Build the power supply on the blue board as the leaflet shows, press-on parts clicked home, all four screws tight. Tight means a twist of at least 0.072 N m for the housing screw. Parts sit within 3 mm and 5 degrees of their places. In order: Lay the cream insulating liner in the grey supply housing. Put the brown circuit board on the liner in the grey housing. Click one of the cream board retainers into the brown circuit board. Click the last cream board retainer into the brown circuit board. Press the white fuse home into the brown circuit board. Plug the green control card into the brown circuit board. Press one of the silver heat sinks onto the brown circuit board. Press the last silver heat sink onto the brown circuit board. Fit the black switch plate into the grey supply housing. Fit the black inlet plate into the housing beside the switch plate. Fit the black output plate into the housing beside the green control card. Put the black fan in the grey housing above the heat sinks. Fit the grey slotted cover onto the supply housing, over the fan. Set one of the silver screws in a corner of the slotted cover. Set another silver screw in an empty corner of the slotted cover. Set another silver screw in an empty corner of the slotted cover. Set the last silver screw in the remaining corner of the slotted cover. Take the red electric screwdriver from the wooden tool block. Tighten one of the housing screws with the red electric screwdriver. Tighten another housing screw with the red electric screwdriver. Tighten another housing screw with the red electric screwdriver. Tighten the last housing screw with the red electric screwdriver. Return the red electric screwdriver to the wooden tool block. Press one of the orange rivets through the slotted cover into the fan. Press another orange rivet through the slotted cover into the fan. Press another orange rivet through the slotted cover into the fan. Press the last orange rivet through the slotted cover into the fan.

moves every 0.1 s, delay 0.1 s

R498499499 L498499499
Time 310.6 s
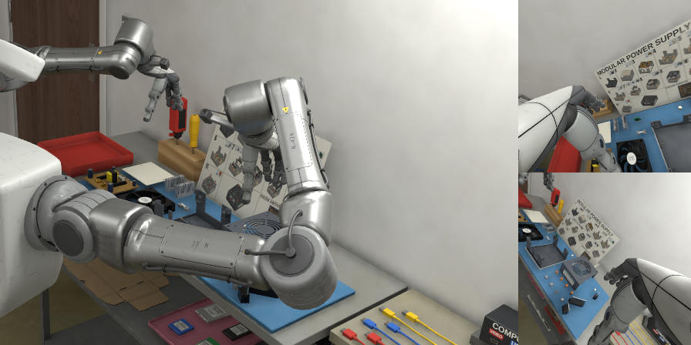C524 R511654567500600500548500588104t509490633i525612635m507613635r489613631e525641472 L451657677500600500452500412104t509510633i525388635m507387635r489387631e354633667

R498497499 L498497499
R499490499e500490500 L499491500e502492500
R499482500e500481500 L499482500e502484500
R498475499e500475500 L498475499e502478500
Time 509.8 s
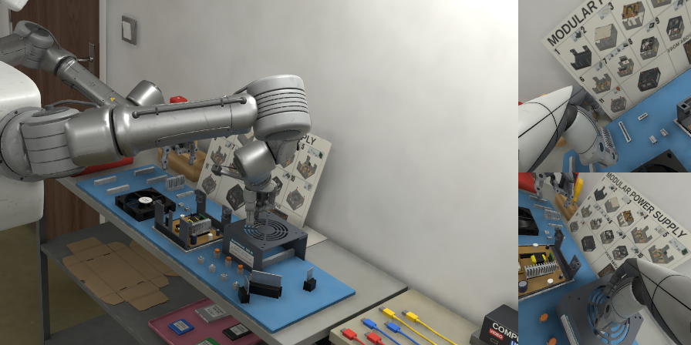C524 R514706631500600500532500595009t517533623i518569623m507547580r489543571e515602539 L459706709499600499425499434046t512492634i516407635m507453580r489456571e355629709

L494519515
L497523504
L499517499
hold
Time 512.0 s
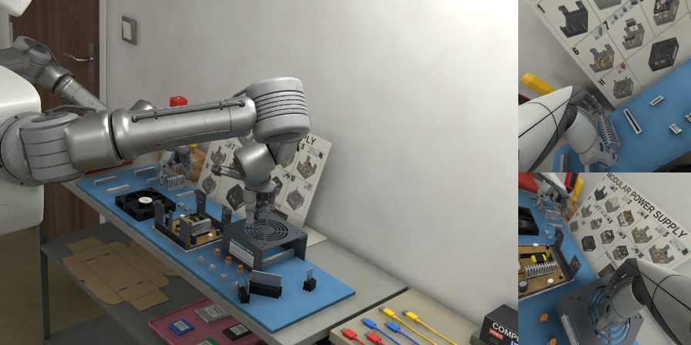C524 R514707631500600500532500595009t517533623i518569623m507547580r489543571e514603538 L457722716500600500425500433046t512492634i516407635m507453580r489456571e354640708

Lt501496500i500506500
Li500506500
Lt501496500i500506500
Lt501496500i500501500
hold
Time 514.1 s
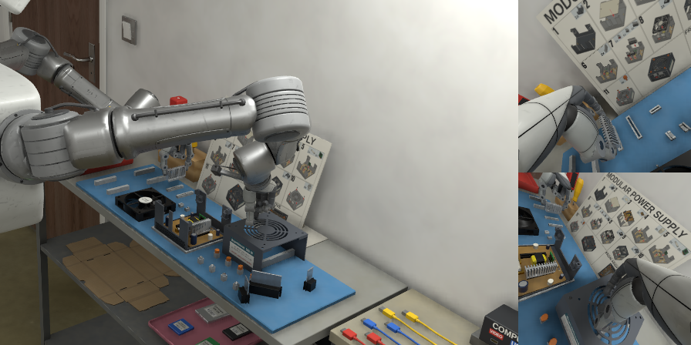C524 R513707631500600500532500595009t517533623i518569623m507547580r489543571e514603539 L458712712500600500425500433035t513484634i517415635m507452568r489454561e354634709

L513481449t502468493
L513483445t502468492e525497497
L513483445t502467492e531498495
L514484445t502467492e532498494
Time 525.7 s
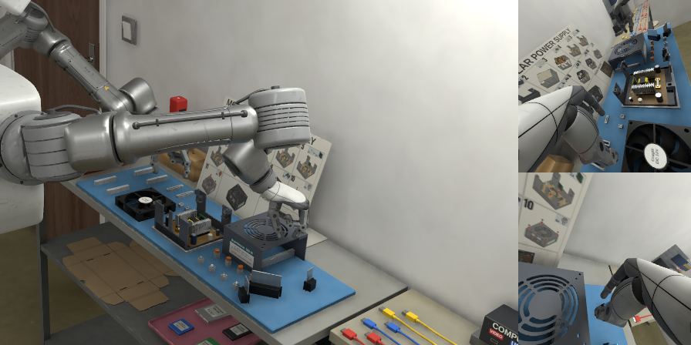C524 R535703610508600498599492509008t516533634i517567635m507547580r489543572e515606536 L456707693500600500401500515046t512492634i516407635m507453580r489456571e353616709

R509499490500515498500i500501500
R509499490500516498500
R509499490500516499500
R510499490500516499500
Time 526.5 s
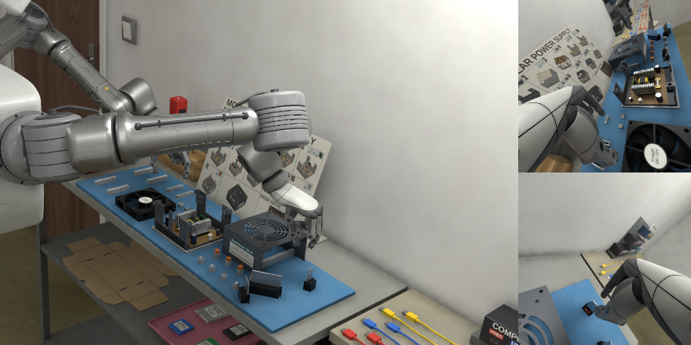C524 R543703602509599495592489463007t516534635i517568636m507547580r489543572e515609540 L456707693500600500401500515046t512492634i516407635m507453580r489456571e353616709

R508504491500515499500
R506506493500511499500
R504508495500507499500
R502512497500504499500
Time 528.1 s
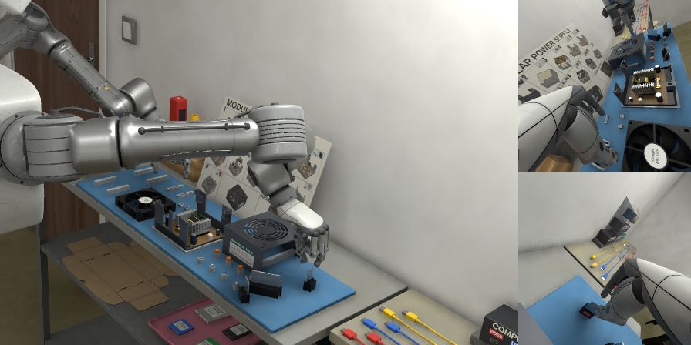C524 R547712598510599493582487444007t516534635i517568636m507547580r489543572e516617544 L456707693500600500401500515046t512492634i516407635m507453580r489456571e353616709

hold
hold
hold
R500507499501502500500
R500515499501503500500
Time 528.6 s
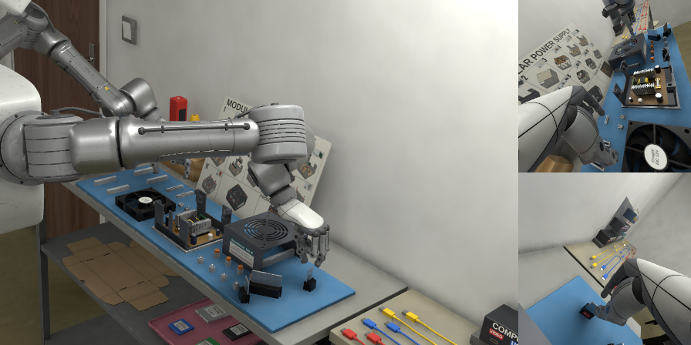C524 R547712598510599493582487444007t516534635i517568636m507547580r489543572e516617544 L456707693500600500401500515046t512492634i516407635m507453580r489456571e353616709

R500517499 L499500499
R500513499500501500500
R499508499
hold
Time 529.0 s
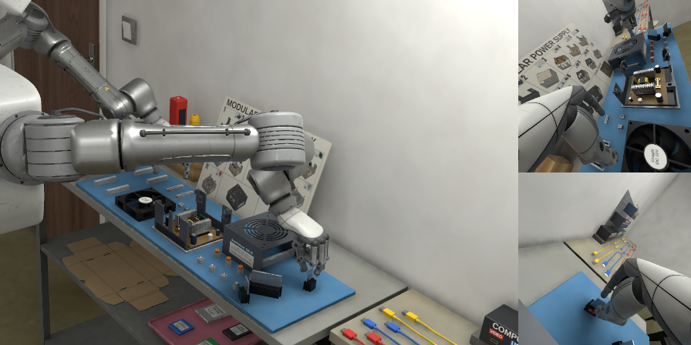C524 R548718598510599493580488442007t516534635i517568636m507547580r489543572e516621546 L456707693500600500401500515046t512492634i516407635m507453580r489456571e353616709

hold
hold
Rt501505500i500496500
Rt501506500i500495500
Rt501506500i501494500
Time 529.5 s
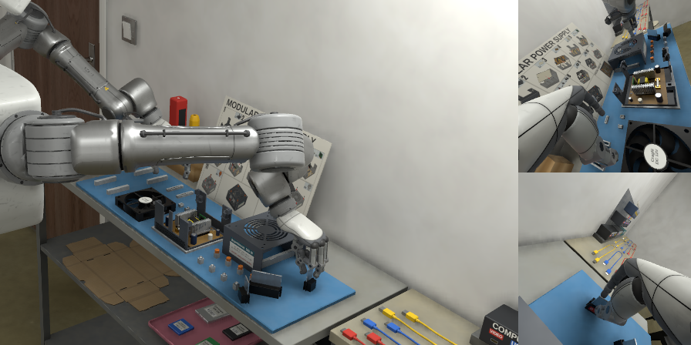C524 R547719598510599493580488442006t516535635i517567636m507547580r489543572e516622546 L456707693500600500401500515046t512492634i516407635m507453580r489456571e353616709

Rt501505500i501494500
Rt501505500i501494500
Rt501505500i501494500
Rt500503499i500496499
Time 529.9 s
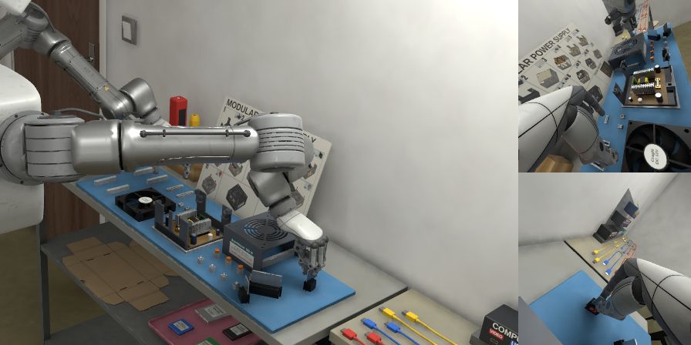C524 R547719598510599493580488442000t517542635i518560636m507547580r489543572e516622546 L456707693500600500401500515046t512492634i516407635m507453580r489456571e353616709

Rt501514495i502486494m500500498r500500498
Rt503525489i505475488m500500496r500500497
Rt504533484i506473485r500500497
R499497499t504533484i505475485m500500497r500500497
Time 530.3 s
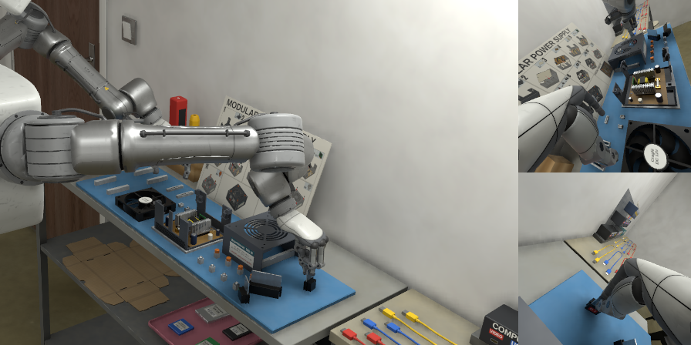C524 R547719598510599493580488442000t517542635i518555635m507547578r489543570e516622546 L456707693500600500401500515046t512492634i516407635m507453580r489456571e353616709

R499493499t504533484i506470484m500500497r500500497
R499487499t504531485m500500497r500500497
R499482500t504531485m500500497r500501497
R499475500t504531486m500500497r500501497
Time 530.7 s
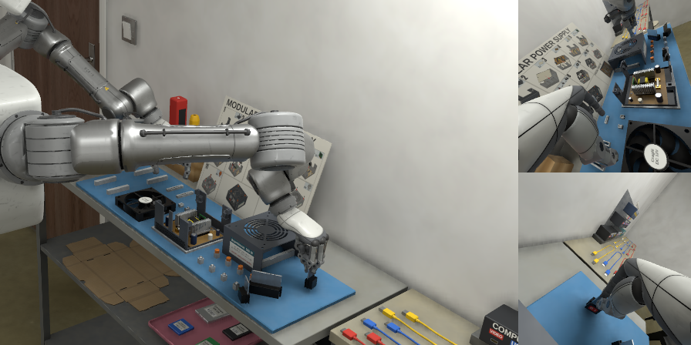C524 R547716598510599493580488442000t518545634i518557636m507547574r489543566e516620545 L456707693500600500401500515046t512492634i516407635m507453580r489456571e353616709

R500468499t504531486m500500497r500501497
R499463499t504531485m500500497r500501497
R498463500t503531485m500500497
R495465501500498500500t503531485m500501498r500501498
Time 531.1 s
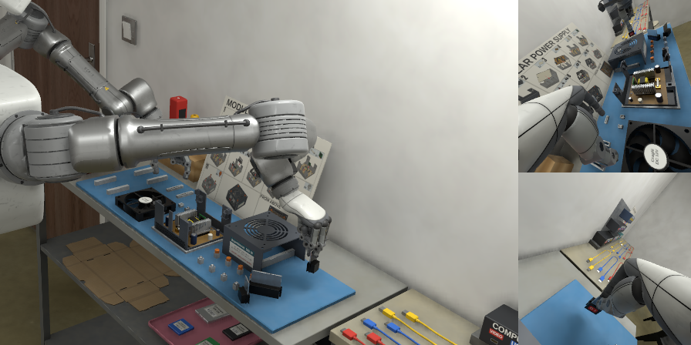C524 R547704598510599493580488442000t518545634i518557636m507547571r489545562e516613542 L456707693500600500401500515046t512492634i516407635m507453580r489456571e353616709

R489469504500496501500t503531485m500501498r500501499
R482475507500493501500t503531485m500501499r500502499
R474482511501490500500t503531485i506468483m500501499
R467488514501486500500t503531485
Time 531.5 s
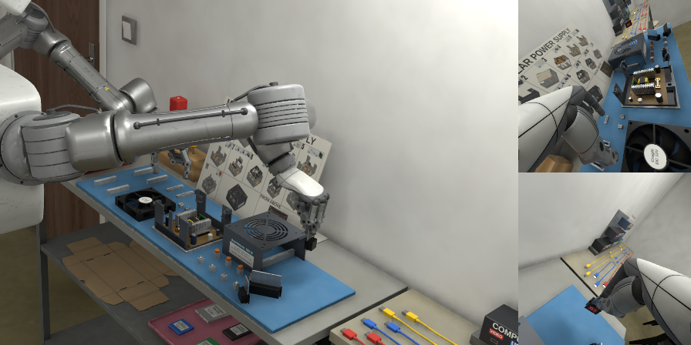C524 R543692600510599494584489446000t518545634i518557636m507548568r489546561e515605539 L456707693500600500401500515046t512492634i516407635m507453580r489456571e353616709

R461494517501484500500t503531485
R458497519502482500500t503531485e496493513
R456499520502481500500t503531485
R455500519502481501500t503531485
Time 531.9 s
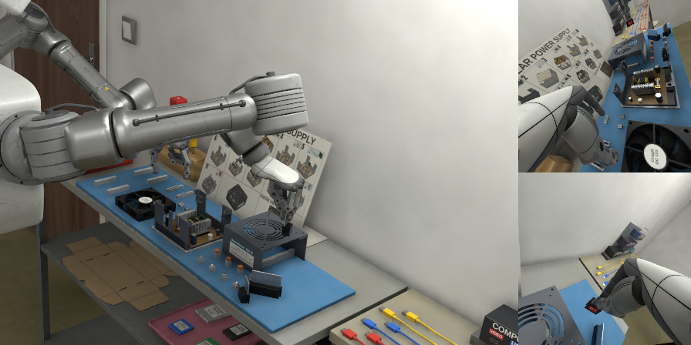C524 R529688608511599499593489466000t518545634i518557636m507549567r489547560e513601542 L456707693500600500401500515046t512492634i516407635m507453580r489456571e353616709

R455500519502482501500t503531485
R455499519502481501500t503531485
R456499520502481501500t503531485
R455499520502481501500t503531485
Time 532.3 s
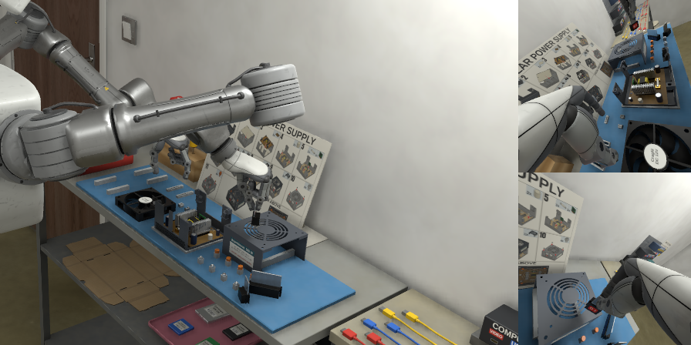C524 R510689617511599504599490493000t518545634i518557636m507549567r489547560e512599549 L456707693500600500401500515046t512492634i516407635m507453580r489456571e353616709

R455499519502481500500t503531485
R456499519502481500500t503531485
R456500519502481501500t503531485
R456500519502481501500t503531485e489500524
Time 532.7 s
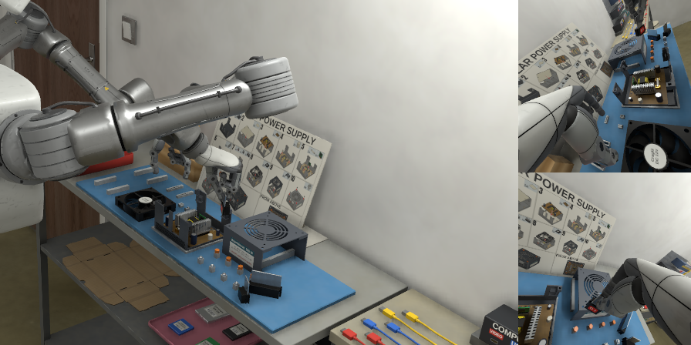C524 R492688627509599509597489520000t518545634i518557636m507549567r489547560e509599558 L456707693500600500401500515046t512492634i516407635m507453580r489456571e353616709

R456499519502481501500t503531485e488499524
R456499519502481500500t503531485
R457499519502482501500t503531485
R460501518502483501500t503531485
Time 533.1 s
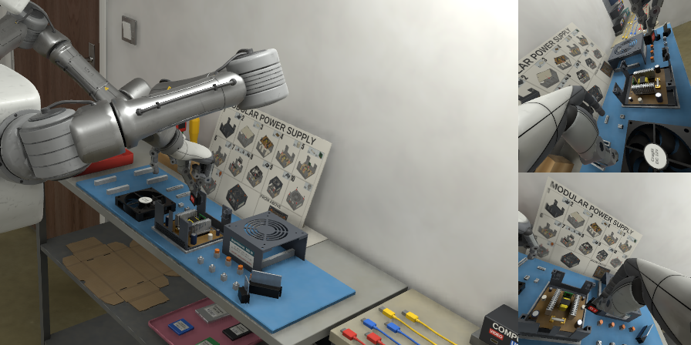C524 R474689636506599513588489545000t518545634i518557636m507549567r489547560e504598568 L456707693500600500401500515046t512492634i516407635m507453580r489456571e353616709

R465504515502485501500t503531485
R476511509502489500500t503531485 L500499498
R488519504501494501500t503531485
R496519500501498501500t503531485
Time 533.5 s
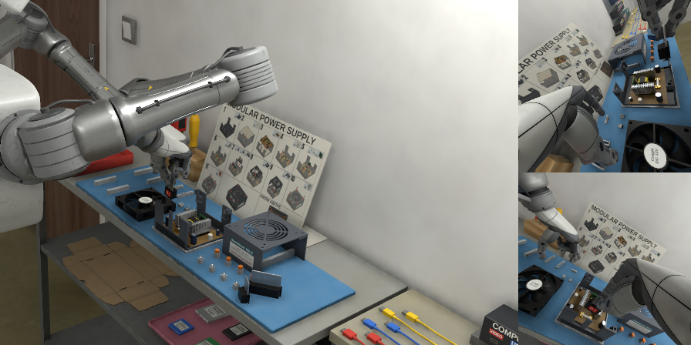C524 R460691644502599516577488563000t518545634i518557636m507549567r489547560e500601577 L456707693500600500401500515046t512492634i516407635m507453580r489456571e353616709

R500510498t503531485
Rt503531485
Rt503531485
R499499499t503531485
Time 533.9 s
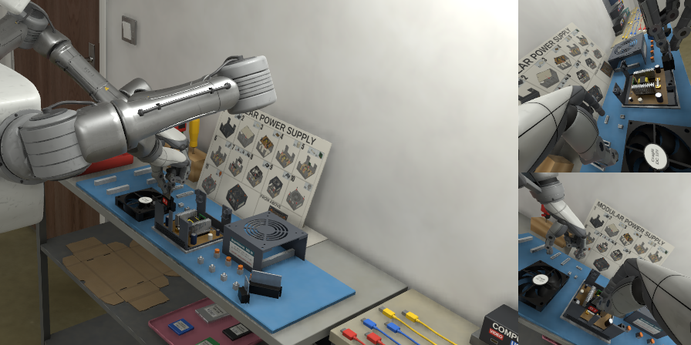C524 R459696644501599517576488564000t518545634i518557636m507549567r489547560e501605578 L456707693500600500401500515046t512492634i516407635m507453580r489456571e353616709

Rt503531485
Rt503531485
Rt503531485
Rt503531485
R501499497t503531485
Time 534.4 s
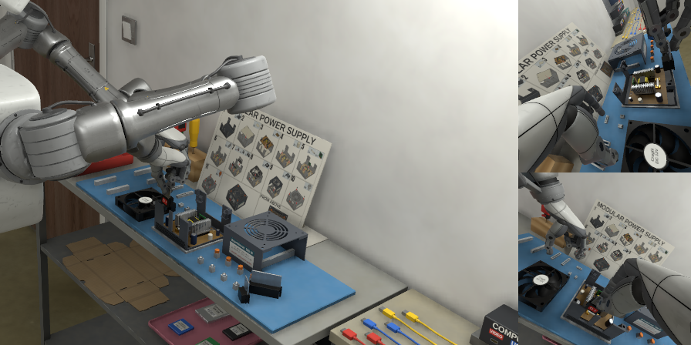C524 R459696645501599517576488564000t518545634i518557636m507549567r489547560e500605579 L456707693500600500401500515046t512492634i516407635m507453580r489456571e353616709

Rt503531485
Rt503531485
Rt503531485
R500499499t503531485
Rt503531485
R500500499500501500500t503531485
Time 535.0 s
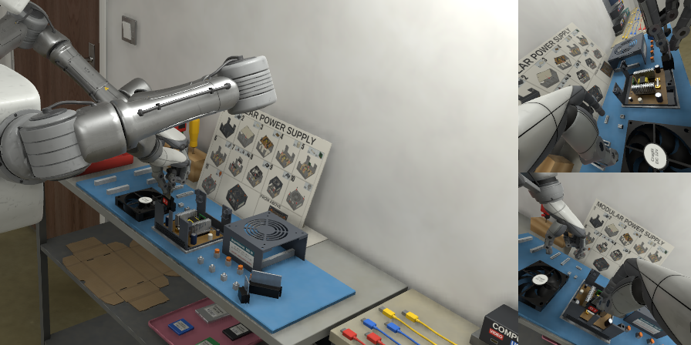C524 R459696644501599517576488564000t518545634i518557636m507549567r489547560e501605578 L456707693500600500401500515046t512492634i516407635m507453580r489456571e353616709

R500500499500503499500t503531485
Rt503531485
Rt503530485
Rt503530485
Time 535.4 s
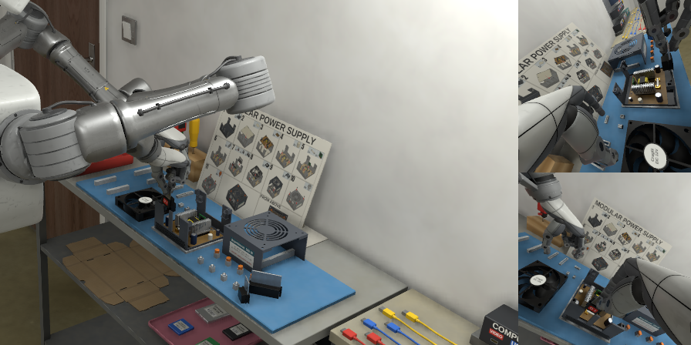C524 R459696644502599517577488562000t518545634i518557636m507549567r489547560e500605579 L456707693500600500401500515046t512492634i516407635m507453580r489456571e353616709

Rt503531485
R500500498t503530485
R500502498501500501500t503530485
R500504497t503530485
R501504497t503530486
R500503498t503530486
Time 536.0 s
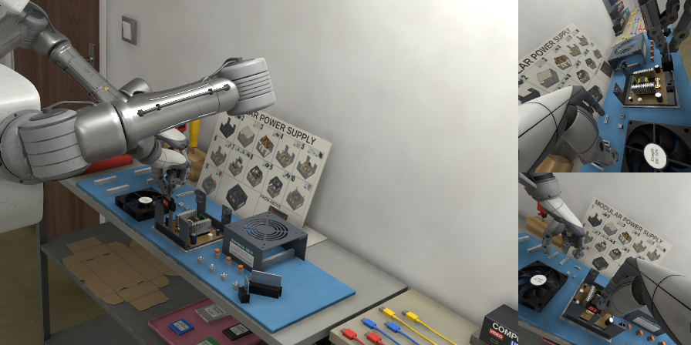C524 R459697644502598518578488562000t518545634i518557636m507549567r489547560e500606579 L456707693500600500401500515046t512492634i516407635m507453580r489456571e353616709

R500502497t503530486
R501501497t503530485
R501501497t503531485
R501502498t503531485
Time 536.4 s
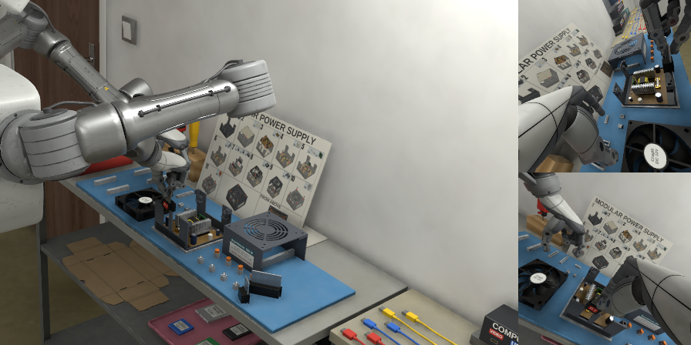C524 R459699644502598518577488562000t518545634i518557636m507549567r489547560e501607579 L456707693500600500401500515046t512492634i516407635m507453580r489456571e353616709

R499503499499500499500t503531485
R498502500497500497500t503530485
R498501500t503530485
Rt503530485
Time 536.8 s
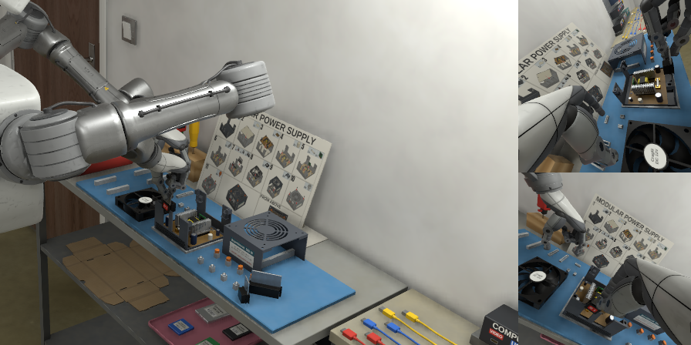C524 R459700644503599516577488562000t518545634i518557636m507549567r489547560e500608581 L456707693500600500401500515046t512492634i516407635m507453580r489456571e353616709

Rt503530486
R501499498t503530486
Rt503530486
R499503500497500497500t503530486
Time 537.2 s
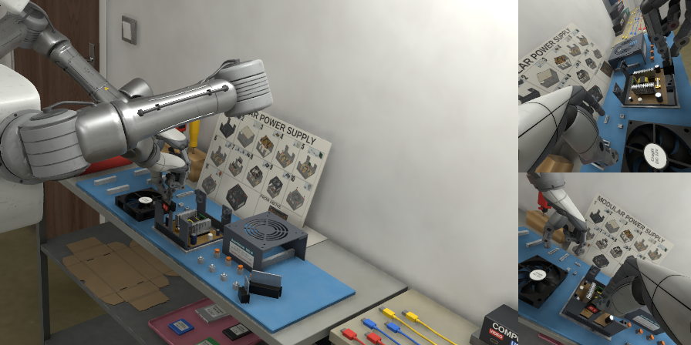C524 R459700644504599515577488562000t518545634i518557636m507549567r489547560e499608581 L456707693500600500401500515046t512492634i516407635m507453580r489456571e353616709

R497506502494500494500t503531485
R497510502495500494500t503530485
R498513501497500496500t503530485
R499513499t503530486
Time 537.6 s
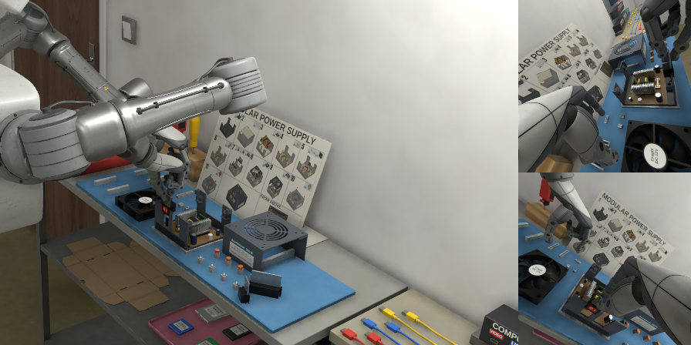C524 R459703645510599509576487563000t518545634i518557636m507549567r489547560e496608586 L455707693500600500401500515046t512492634i516407635m507453580r489456571e353616709

R500513498499500499500t503530486
R500513498t503530486
R500512499t503530486
R500510499t503530486
